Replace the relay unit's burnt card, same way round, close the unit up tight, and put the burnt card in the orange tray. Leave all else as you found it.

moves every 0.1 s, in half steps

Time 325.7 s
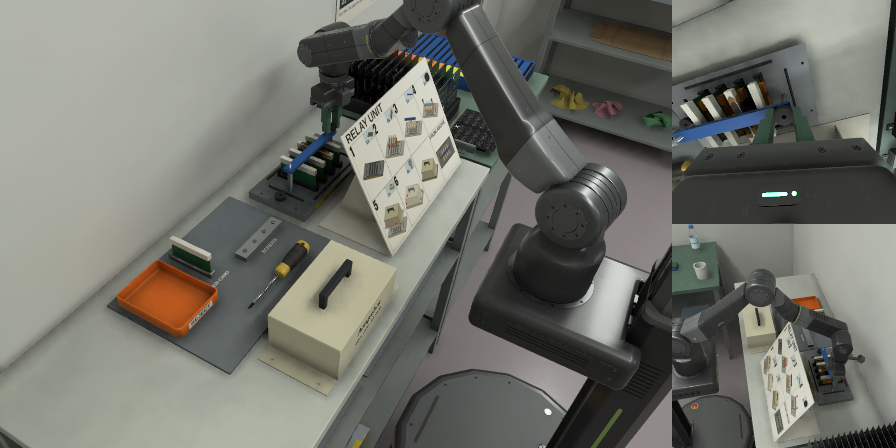C542 R510709568500600500559500581025e553598505

R501496497501390502500
R501496497498390501500
R501496497498388501500
R501496497498388501500
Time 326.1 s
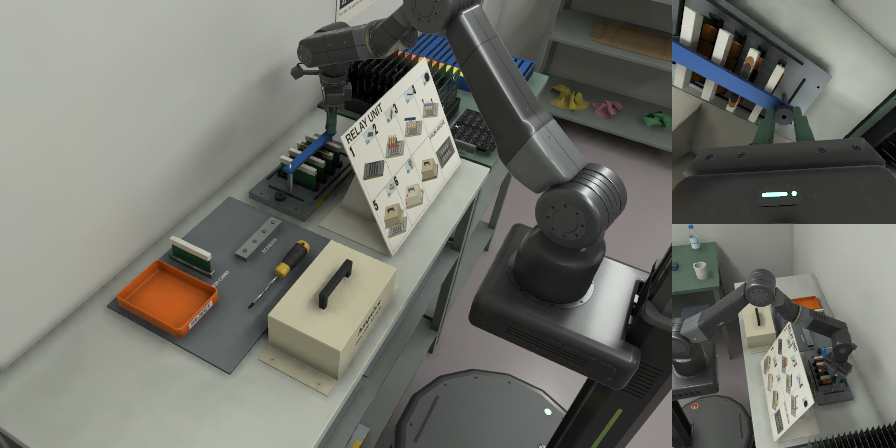C542 R510709568500600500480500598025e553598505

R501496497498390501500
R500496496498390501500
R500496496498388501500
R501498497500388500500
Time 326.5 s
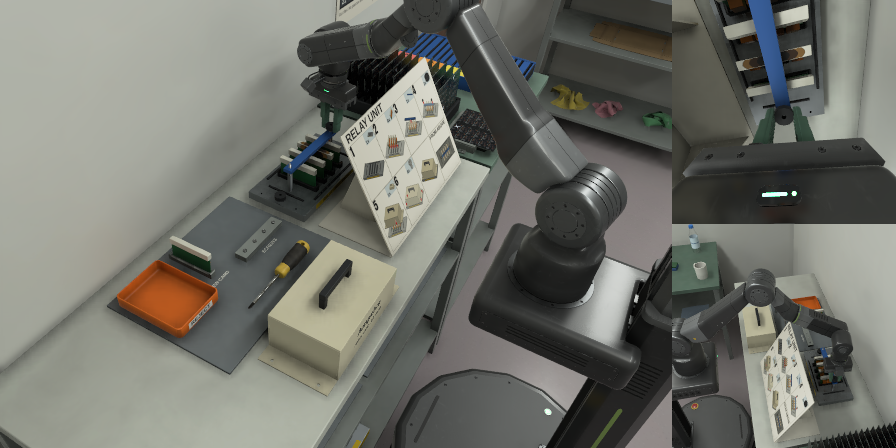C542 R510708568500600500414500552025e553598505

R501498497500390500500
R501498497498390501500
R501498497498388501500
R501498497501396502500
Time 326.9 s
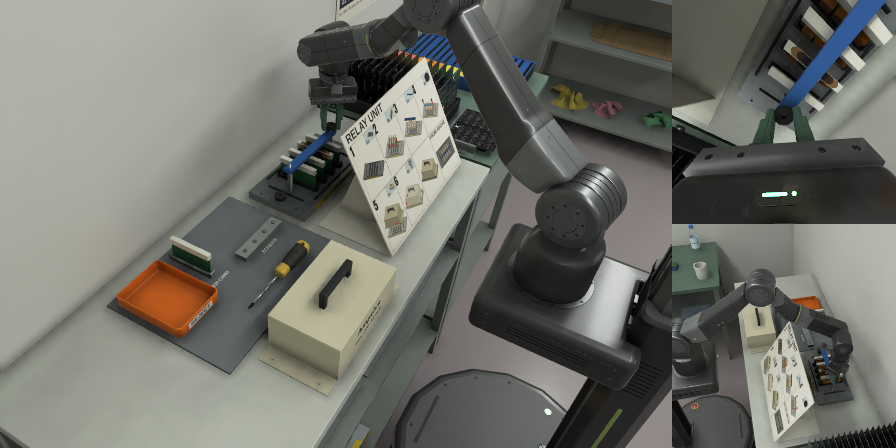C542 R510708568500600500404500472025e553598505

R501498497501436502500
R503498497500476500500
hold
hold
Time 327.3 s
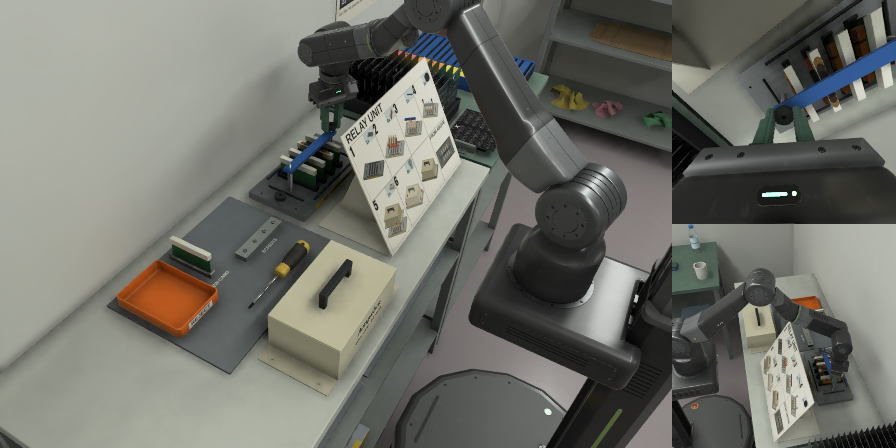C542 R510708568500600500416500445025e553598505

R501482497500502500500
R504468499500508500500
R507470506500534500500
R509486514500560500500
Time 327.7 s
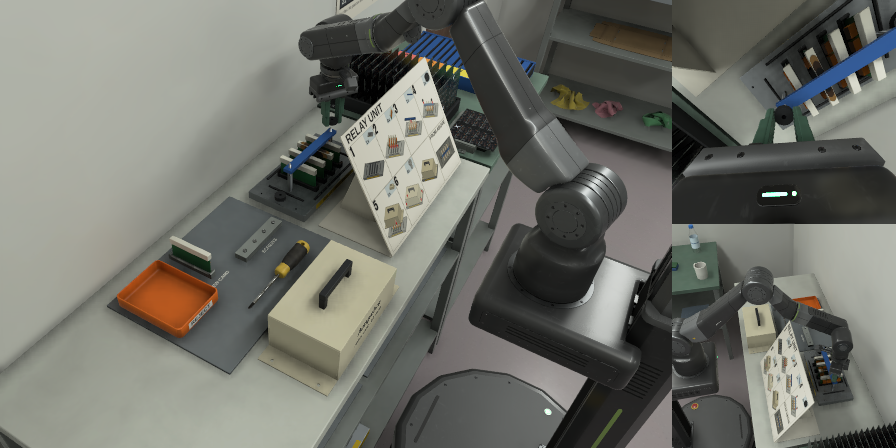C542 R510704569500600500411500455025e555596504

R511498519500580500500
R515500522500592500500
R515498524500596500500
R515504522500590500500
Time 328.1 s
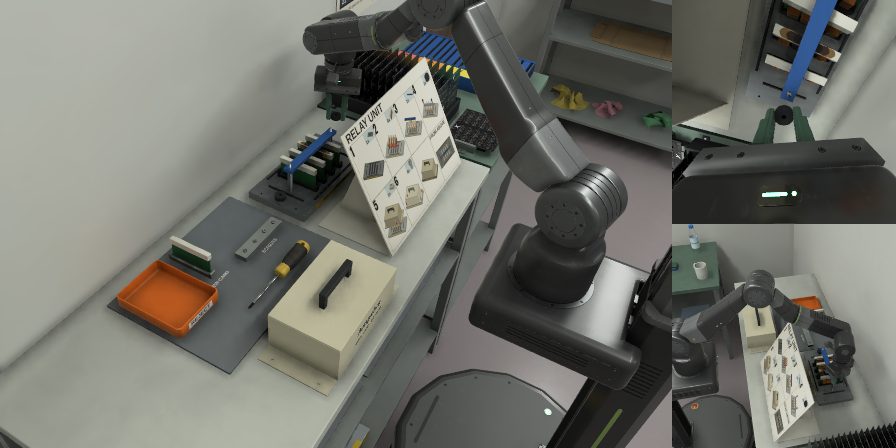C542 R513704574500600500402500518025e556597507

R512528515501566497500
R507552508501540497500
R503574501500520500500
R502582499
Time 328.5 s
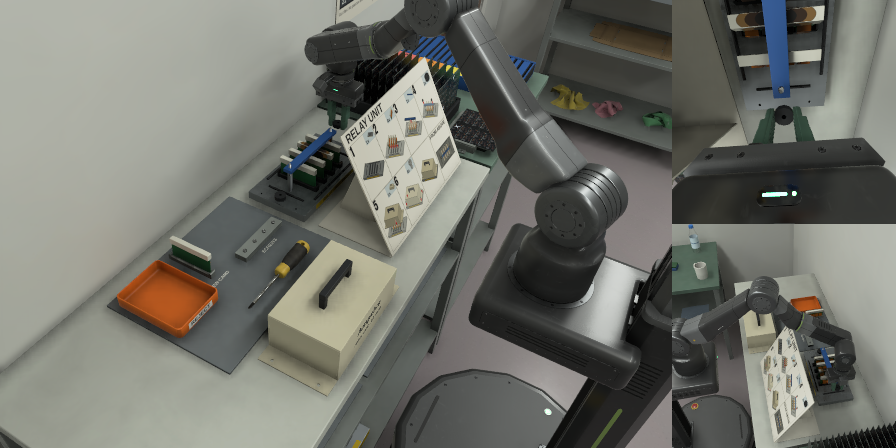C542 R514712577501600500413501550025e554604511

R501570497
R501548497
R501530497
R501518497
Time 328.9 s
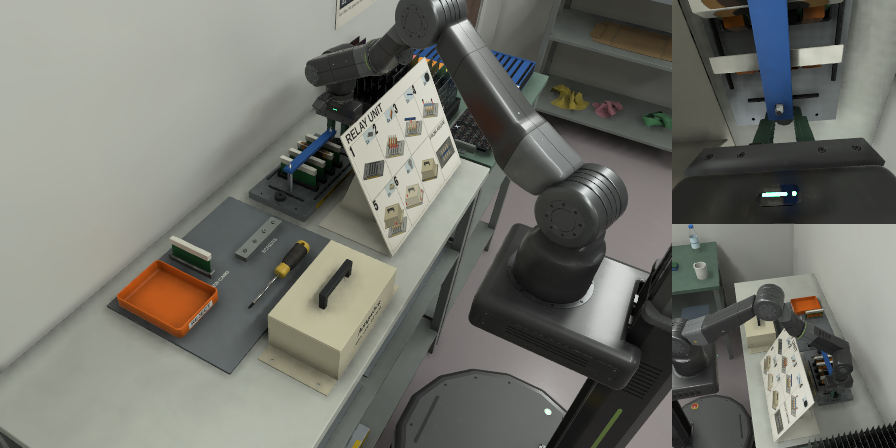C542 R514726577500600500414500551025e551610514

R501506497
hold
hold
R501502497500500500513
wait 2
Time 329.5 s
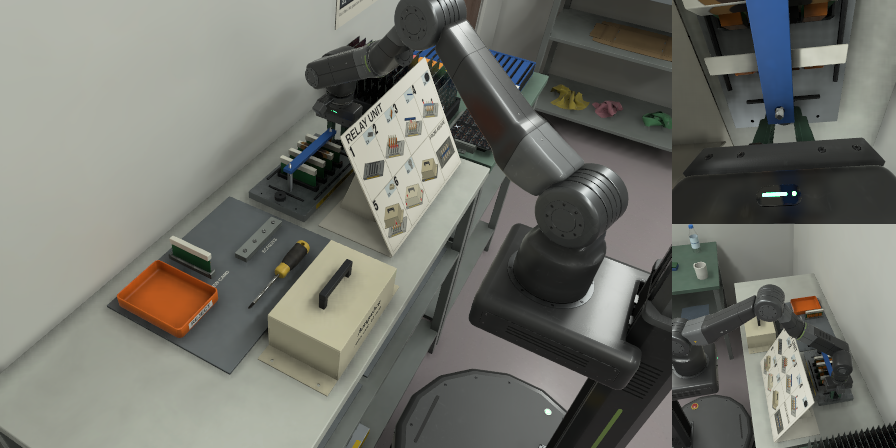C542 R514727577500600500414500551025e551611514

hold
hold
hold
R499498498
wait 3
R501474497
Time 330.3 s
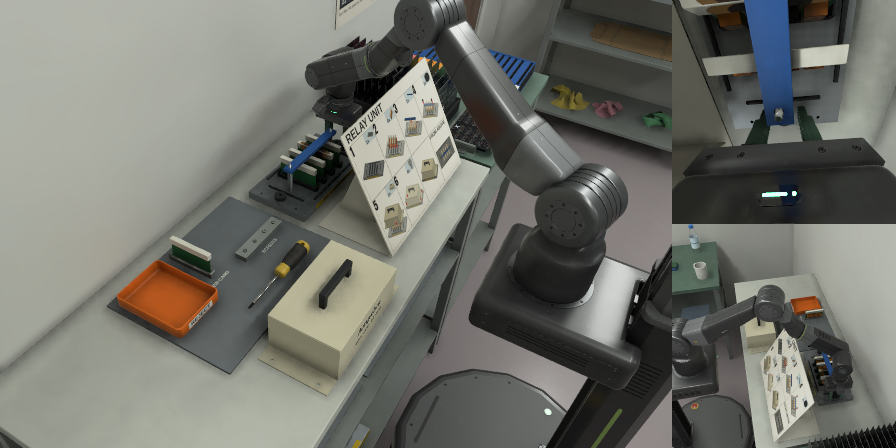C542 R514728577500600500414500551038e551611514

R501446497
R501416497
R498404494
R486410473
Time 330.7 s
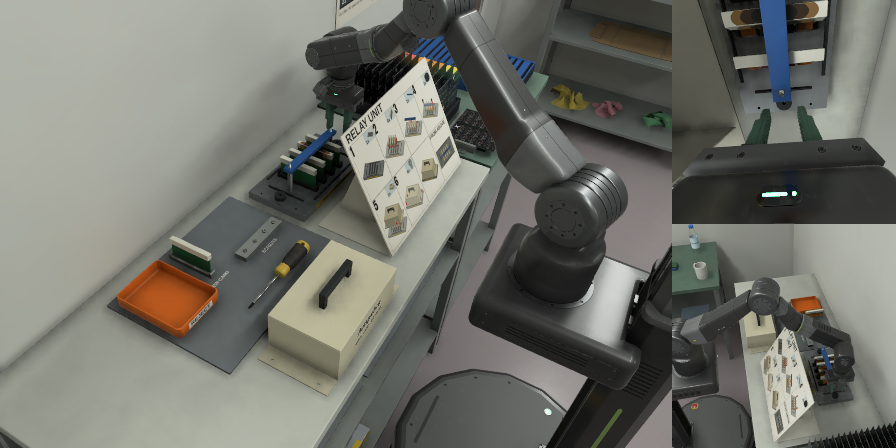C542 R514712576500600500414500551038e555602510

R471430449
R458460426
R451484414
R450496412
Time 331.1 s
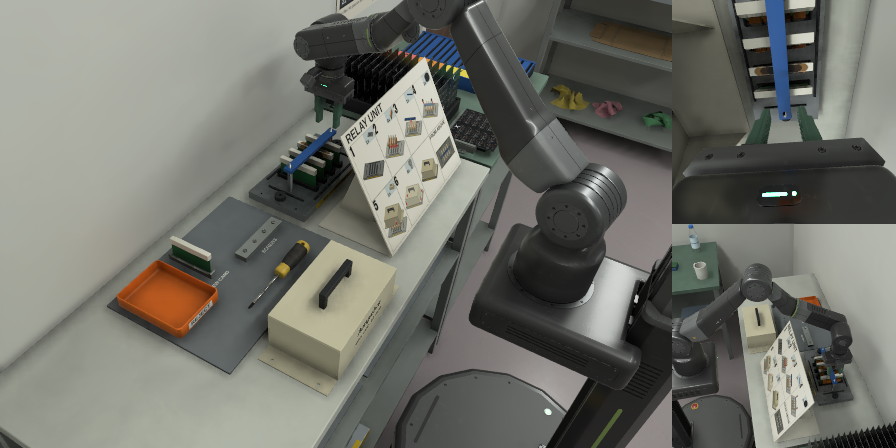C542 R506703562500600500414500551038e553594500

R455498418
R466498438
R478498459
R489498481
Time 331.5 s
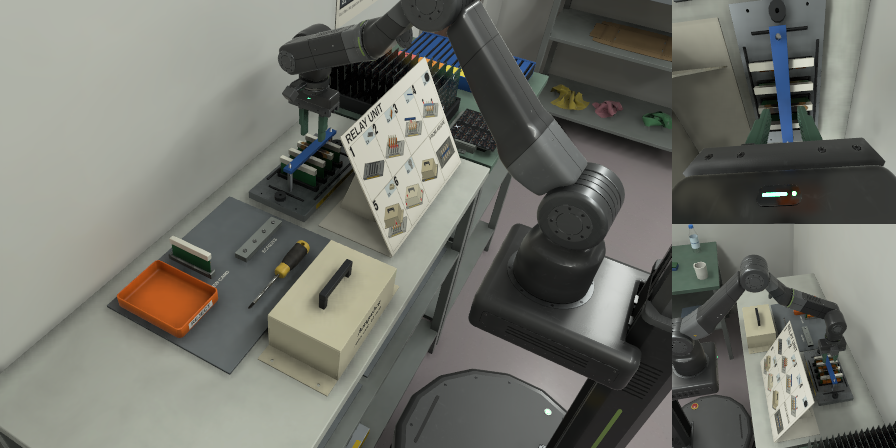C542 R498702549500600500414500551038e550592493

hold
hold
hold
hold
hold
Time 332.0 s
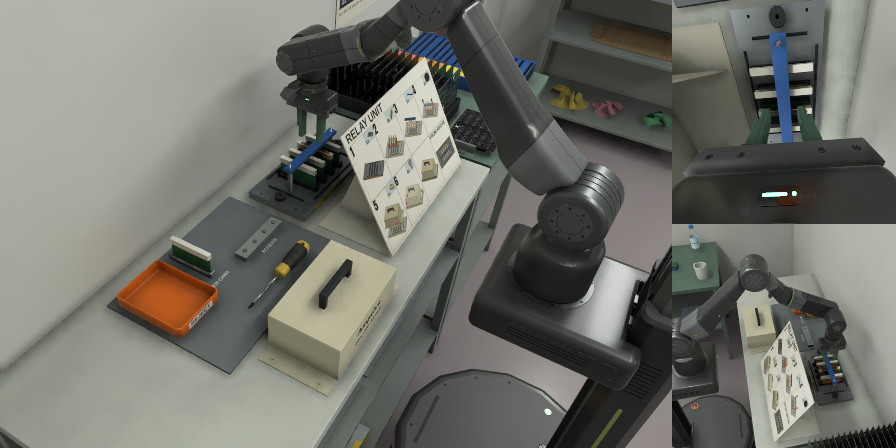C542 R497702548500600500414500551038e549592492

hold
R502512499
R503526501
R503534501
R503536501
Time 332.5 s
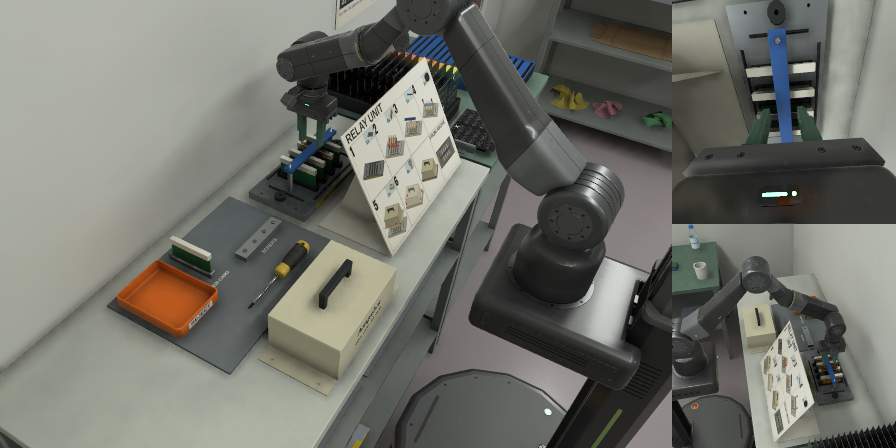C542 R498707549500600500414500551038e548594494

R502530499
R501522497
R501510497
hold
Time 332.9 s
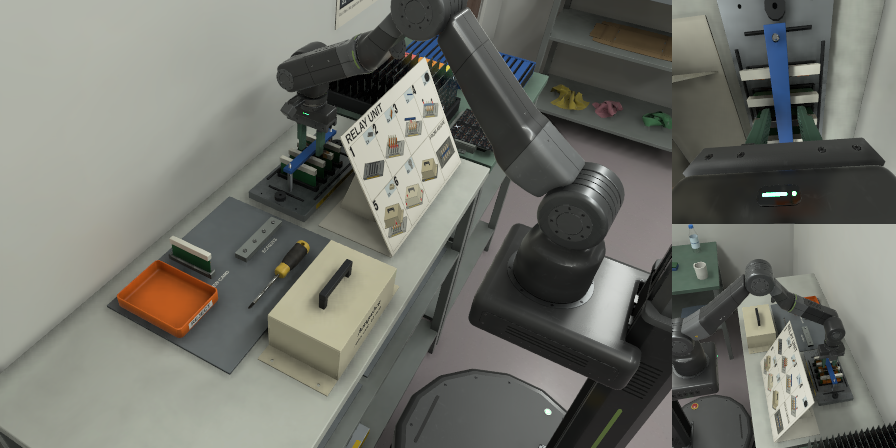C542 R498712549500600500414500551038e546597495

hold
R502498499500500500462
hold
hold
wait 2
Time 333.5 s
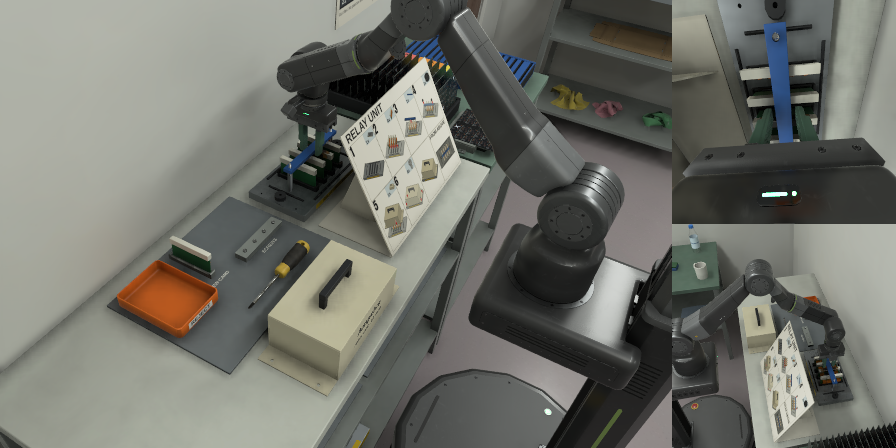C542 R498712549500600500414500551022e546597495

hold
hold
hold
R501488497
R501478497
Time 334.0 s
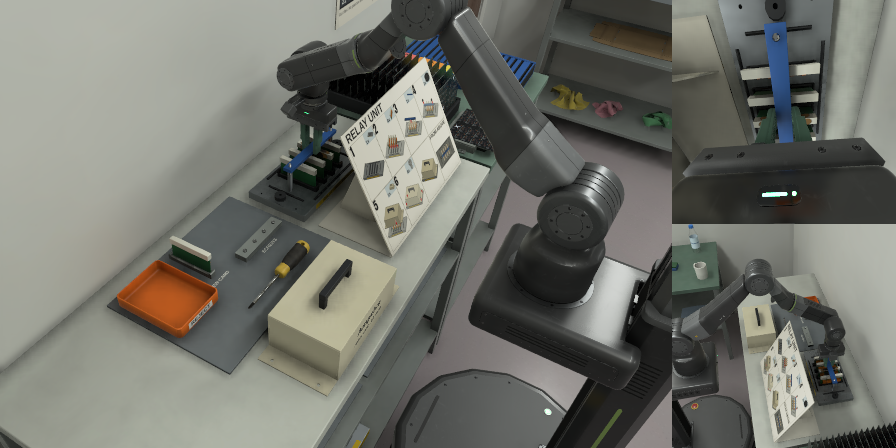C542 R498711549500600500414500551021e547596495

R500468500
R499464498
R495464491
R485468478
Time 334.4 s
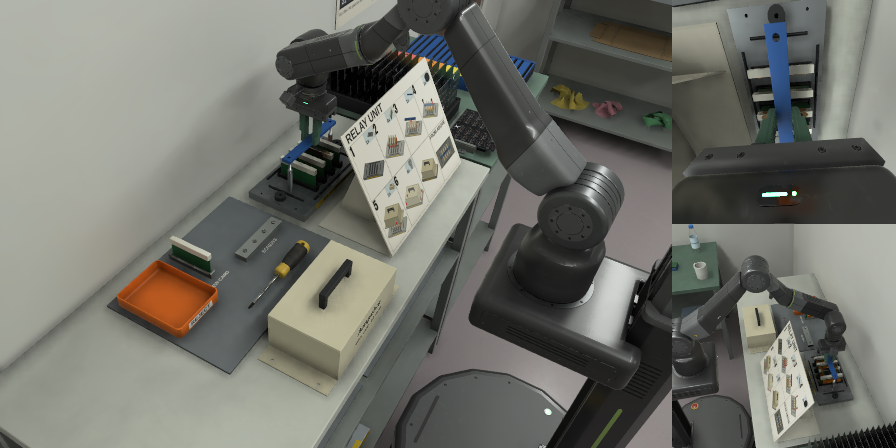C542 R497704548500600500414500551021e549593493

R466480453
R448494429
R438498418
R437498416
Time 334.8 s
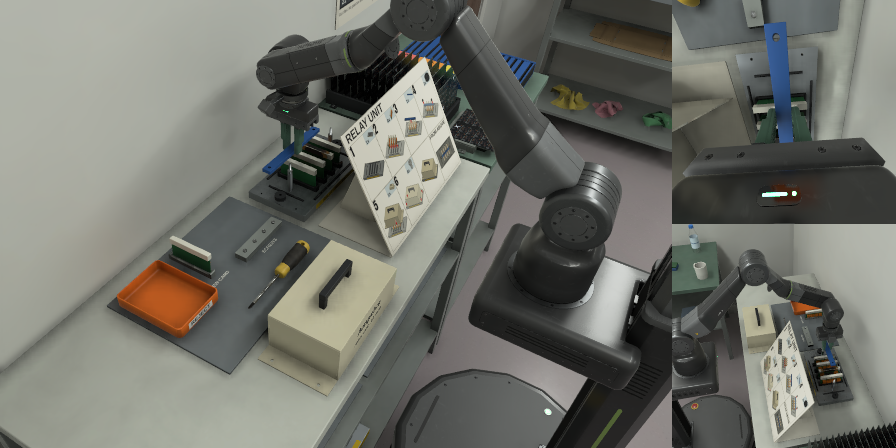C542 R485703533500600500414500551021e545592485

R437498416
R438500418
R438500418
R438500418
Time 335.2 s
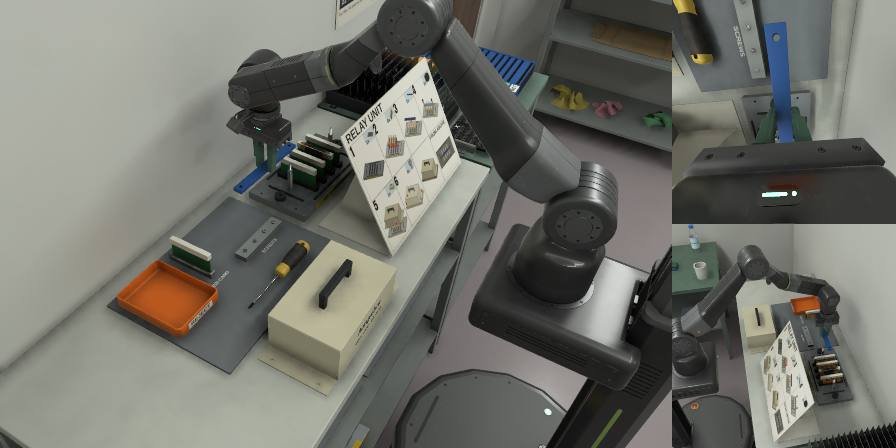C542 R471703515500600500414500551021e538594475

R441512420
R445528425
R451550435
R458568445
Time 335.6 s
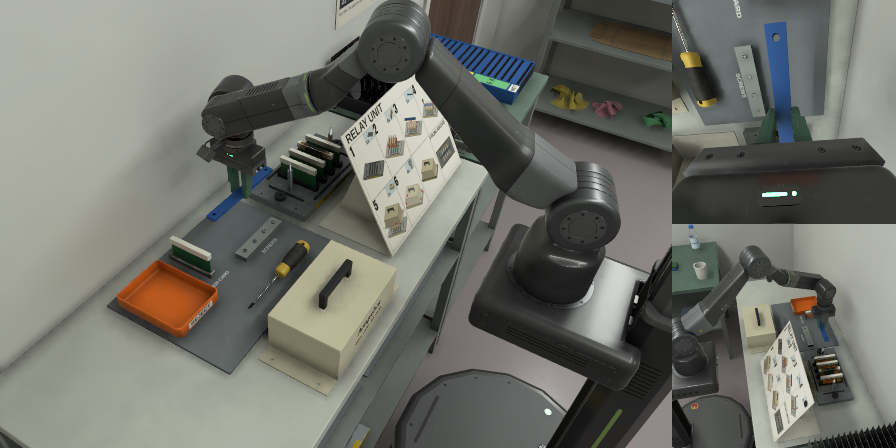C542 R459711500501600500414501551021e531601467

R470580460
R481582473
R493568486501500502500
R500552496
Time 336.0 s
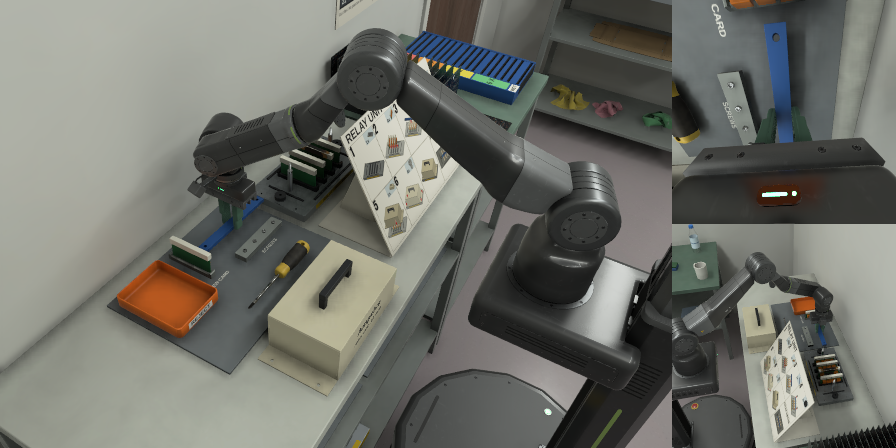C542 R456727495500600500414500551021e523612465

R503534501
R503522501
R503508501
hold
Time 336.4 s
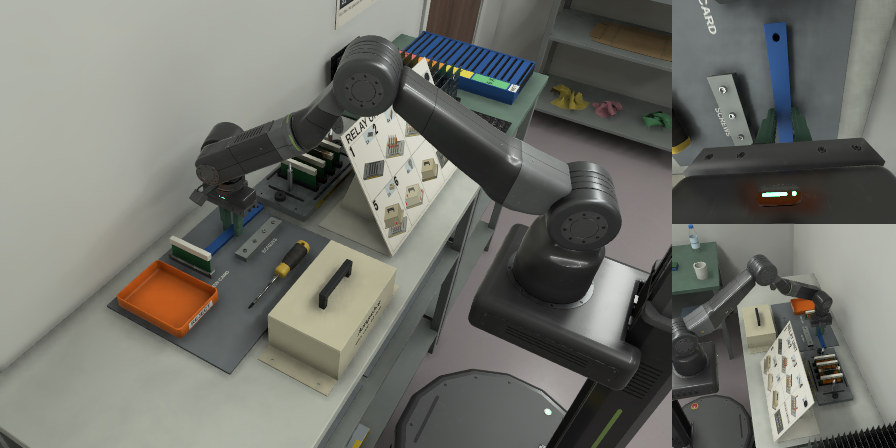C542 R456731495500600500414500551021e522615465

hold
hold
hold
R503500501500500500513
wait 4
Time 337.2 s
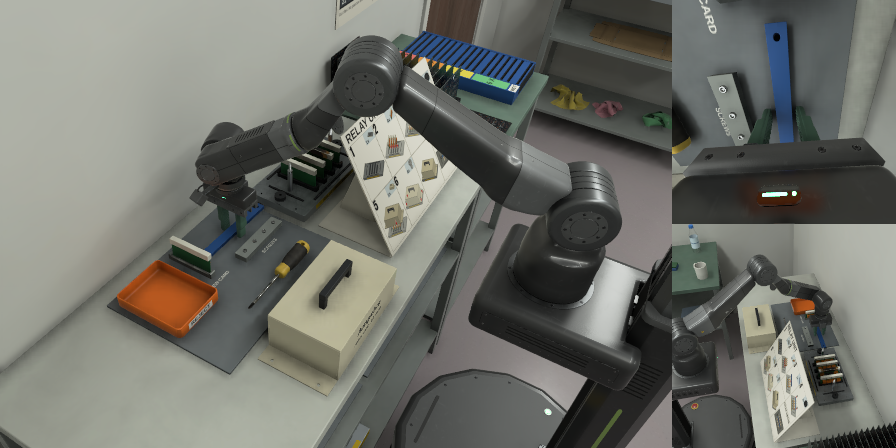C542 R456732495500600500414500551034e521615465

hold
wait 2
R503478503
R507456508500500500511
R525440527
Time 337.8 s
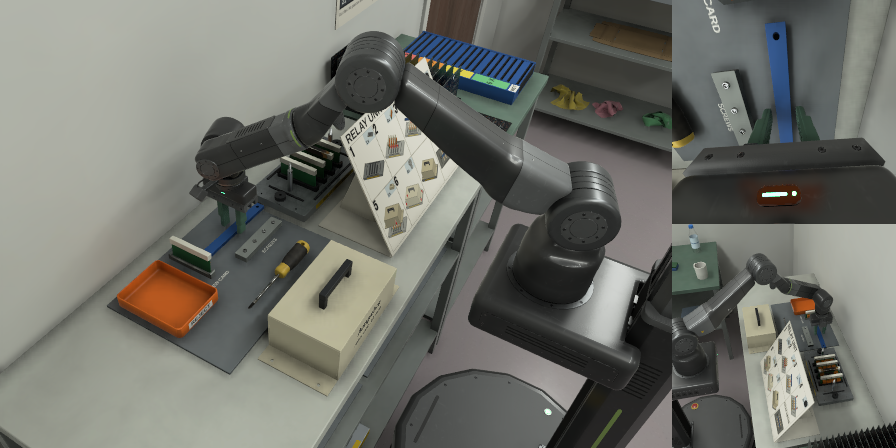C542 R456727496500600500414500551034e523612465

R541438549500500500521
R549438565
R553440568500500500511
R555442567
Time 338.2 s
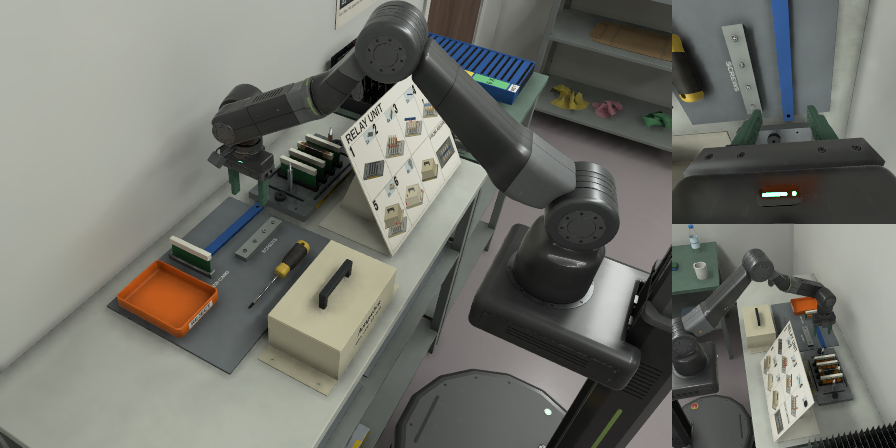C542 R466715508500600500414500551066e531601471

R554444565500500500510
R555450569
R559458572500500500511
R561472578
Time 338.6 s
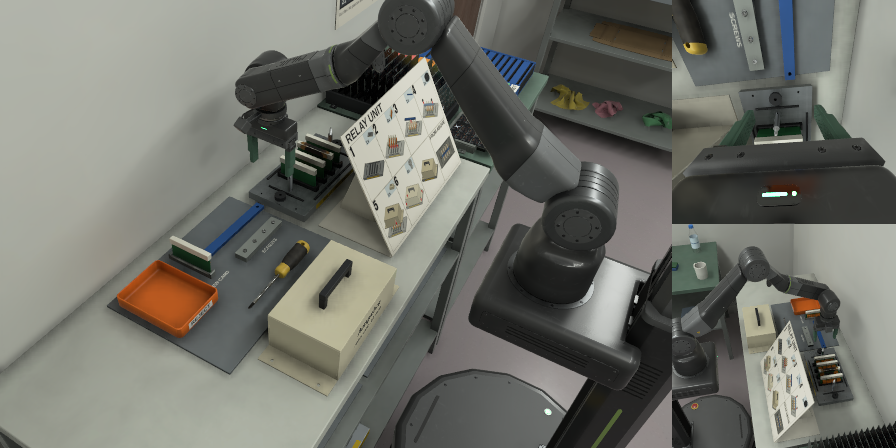C542 R477704523499600500414500551087e540593479

R563484579501500497511
R563492579
R562494577500500500508
R561496573
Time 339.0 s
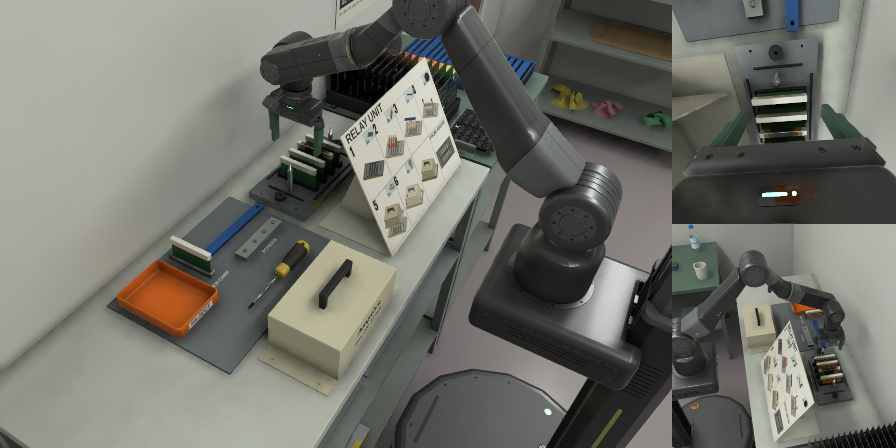C542 R491702540500600500414500551106e547592488

R555496567500500500504
R539496549
R526496531
R514498514
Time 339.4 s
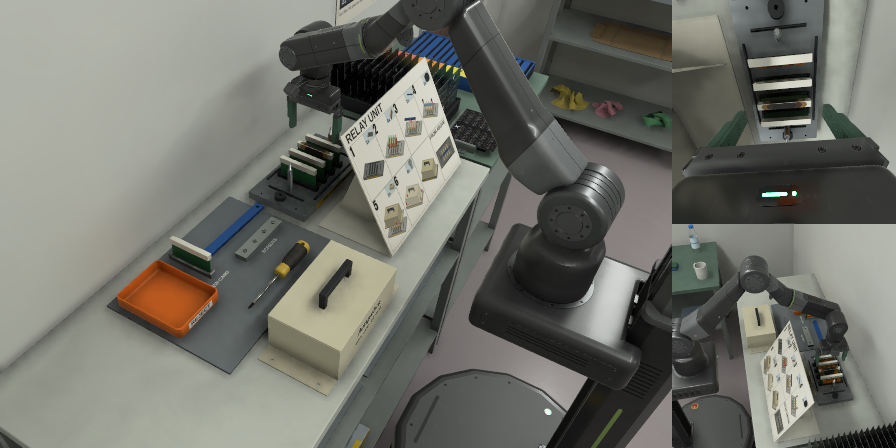C542 R499702552500600499414500551110e551592494

hold
hold
R501498497
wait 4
R500518500
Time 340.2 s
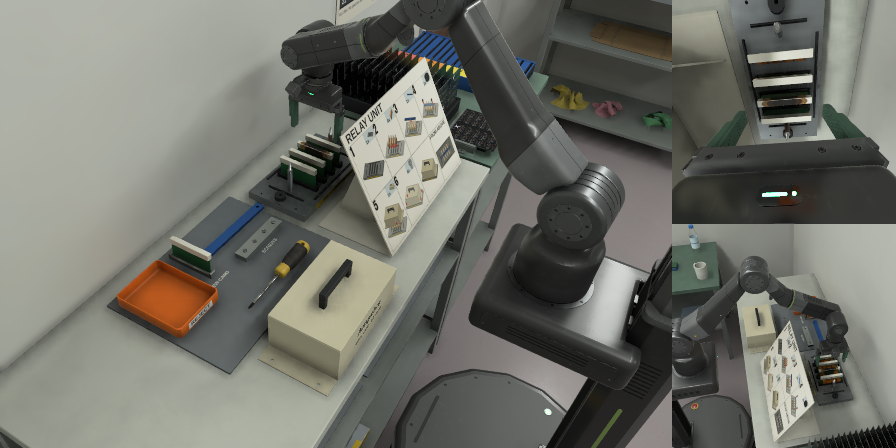C542 R500701552500600500414500551110e551592494

R501538502
R501552502
R502552499
R502544499
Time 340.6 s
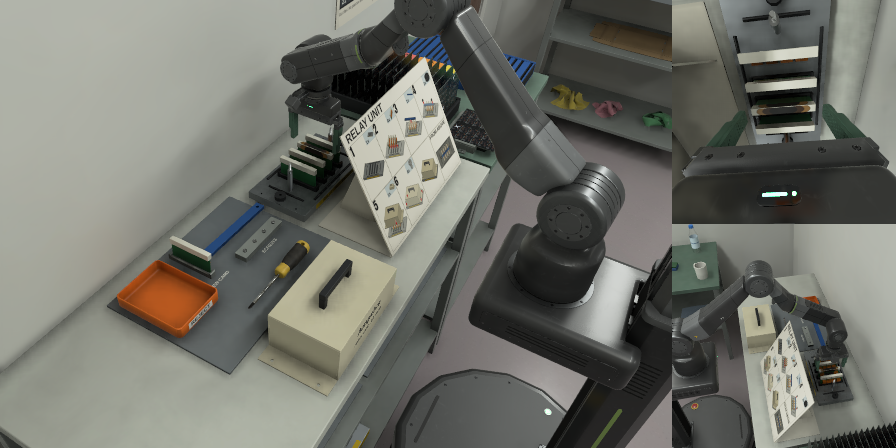C542 R500712553500600500414501551110e548597497

R502530499
R502516499
R501504497
hold
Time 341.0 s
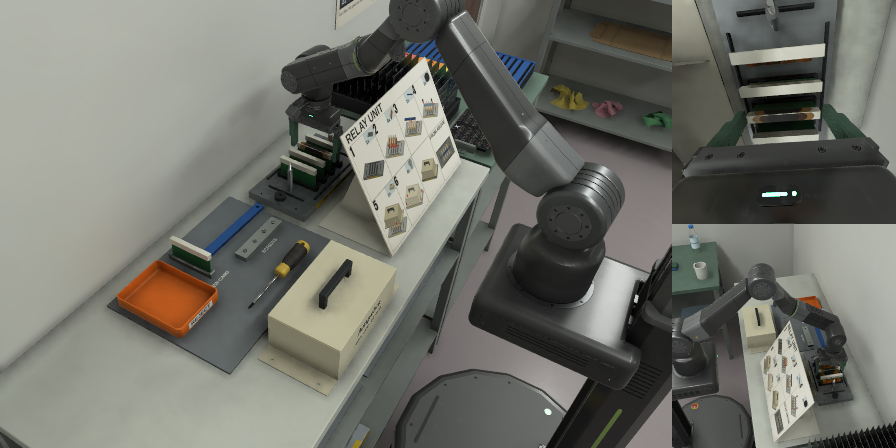C542 R500716553500600500414501551110e546599498

R499496498501500502460
R500498500500500500460
R502498499500500500460
R500498500503500501460
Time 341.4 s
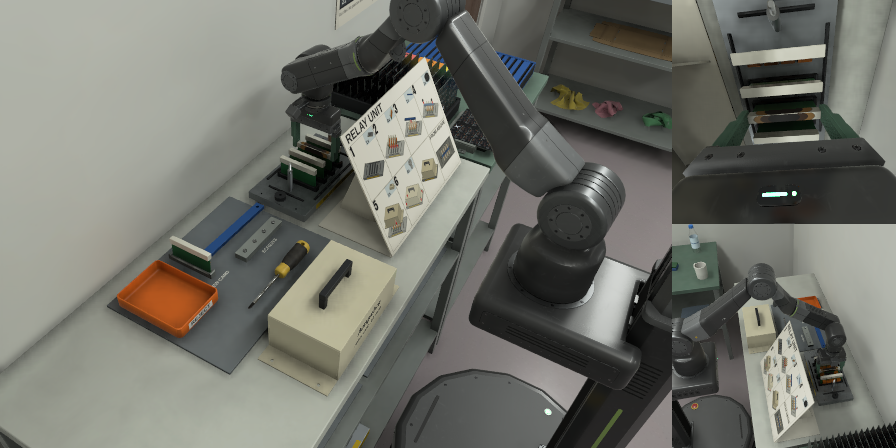C542 R500716553500600499414501551099e546599498

R500498500503500501490
R500498500501500502490
R500498500501500502490
hold
